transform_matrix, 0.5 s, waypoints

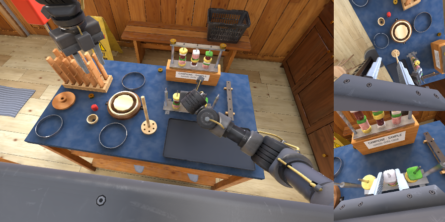R 614 -54 131, 71 -2 -70, -3 -100 0, 33. L 466 280 421, 0 0 -100, 78 -62 0, 44. Base. Head 7 58. Camera 118 9 756, 53 6 -85, 12 -99 0
right matrix: 0.704 -0.032 0.709 0.614 -0.022 -0.999 -0.023 -0.054 0.710 0.000 -0.705 0.131; gripper: 0.033
left matrix: 0.622 0.783 0.000 0.466 0.783 -0.622 0.000 0.280 0.000 0.000 -1.000 0.421; gripper: 0.044
base: 0.000 0.000 0.000
head: 0.122 1.012

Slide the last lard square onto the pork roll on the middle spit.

right matrix: 0.708 -0.031 0.705 0.614 -0.021 -1.000 -0.023 -0.055 0.706 0.001 -0.708 0.107; gripper: 0.027
left matrix: 0.622 0.783 -0.001 0.467 0.783 -0.622 0.000 0.280 0.000 -0.001 -1.000 0.421
head: 0.121 1.012
